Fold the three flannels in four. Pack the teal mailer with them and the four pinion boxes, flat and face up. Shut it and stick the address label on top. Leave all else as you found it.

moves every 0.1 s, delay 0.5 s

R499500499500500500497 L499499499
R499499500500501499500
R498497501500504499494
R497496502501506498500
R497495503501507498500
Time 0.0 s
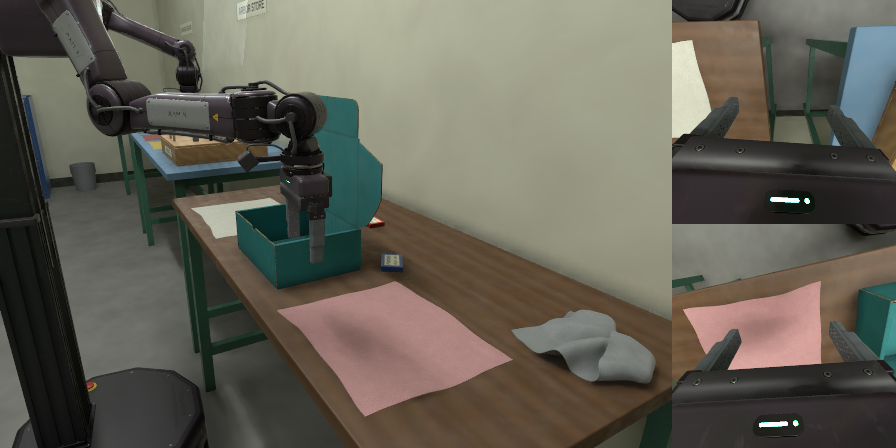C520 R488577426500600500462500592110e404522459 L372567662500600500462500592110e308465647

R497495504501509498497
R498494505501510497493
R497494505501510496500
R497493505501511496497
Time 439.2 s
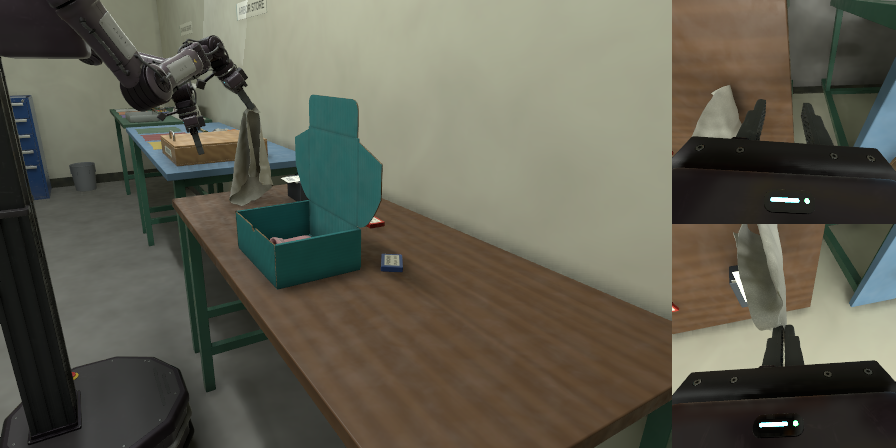C520 R432537632544581538452486586002e389516525 L381578652522597502467505594044e293489657

R490510493 L504500499
R489510492499500502500 L505500499
R489510492499500502500 L506500499500499500500
R490510493499500502500 L506500499
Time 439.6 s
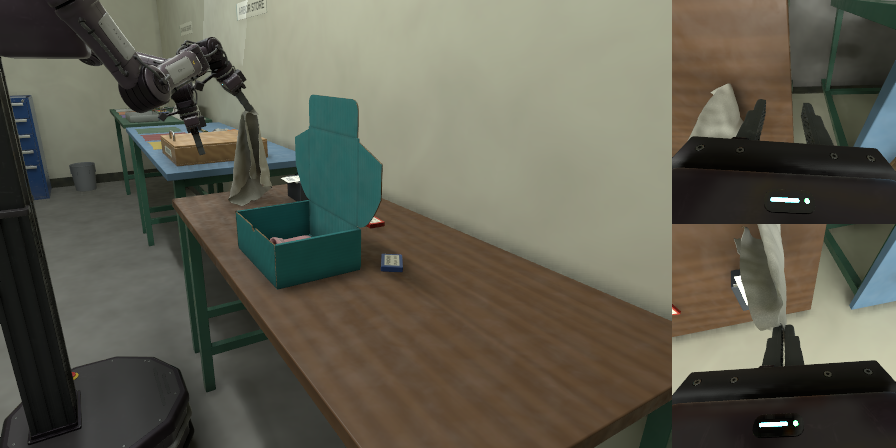C520 R430539630544582537452486586002e389517524 L381578652522597502466506594044e294490657

R491510493 L506500500500499500500
R490511492500500502500 L507500500500499501500
R490512492499499502500 L507500499500498501500
R490512491499499502500 L507500499
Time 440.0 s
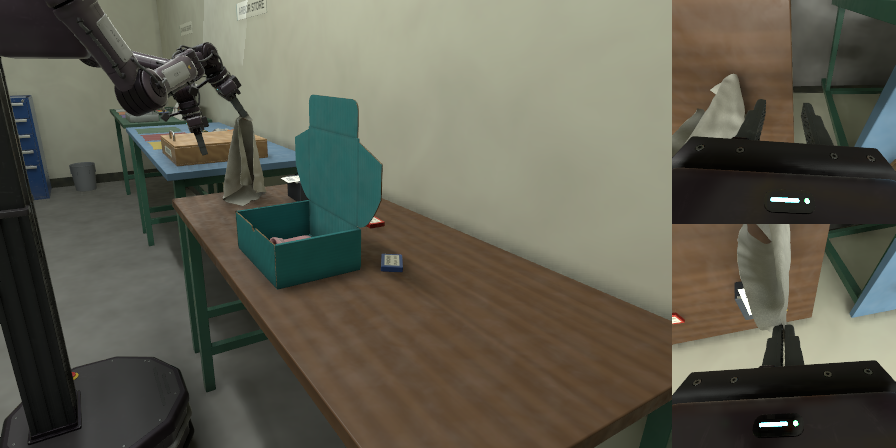C520 R425544628541584536452486587002e387519522 L384579652522597502466506594044e296491657

R490512491499500502500 L508500499499499500500
R490513491499500502500 L508501499499499500500
R490513491499500502500 L508501500500499500500
R490514490499500502500 L508500499500498500500
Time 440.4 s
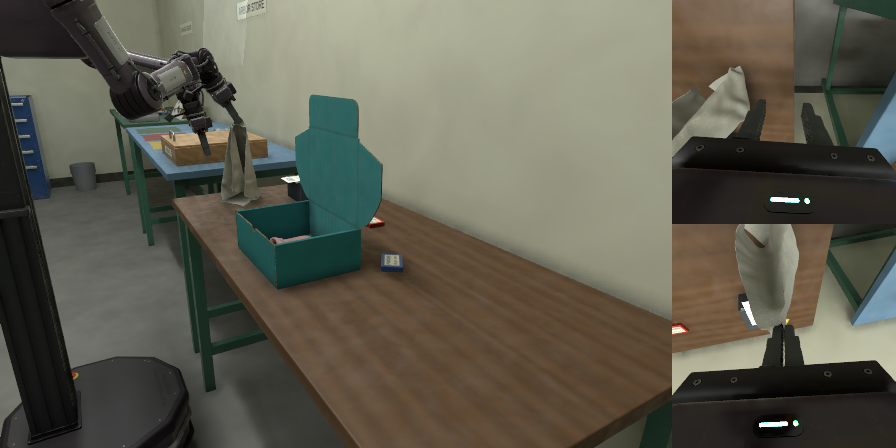C520 R421549625539585535452486587002e385521519 L387579652521598502464506593044e299493656

R490514490499499502500 L508500499
R490514489499499502500 L508500499500499500500
R490514489499500502500 L508501500500499500500
R490514489499500502500 L508501500500498500500
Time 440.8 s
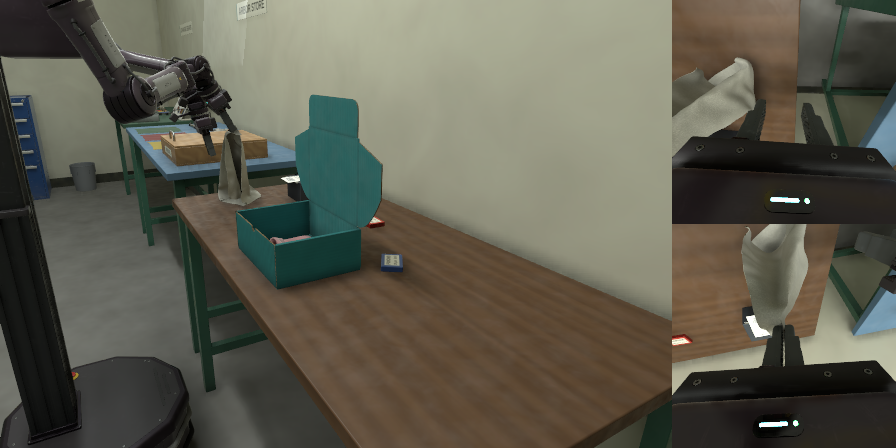C520 R417555622536587534452486587002e382523516 L390580652521598502462507592044e303495655

R489514488498499503500 L509500500
R489515486498499503500 L508500500500499500500
R490516485498500503500 L508501499499499500500
R491516483497500503500 L508500499499498500500
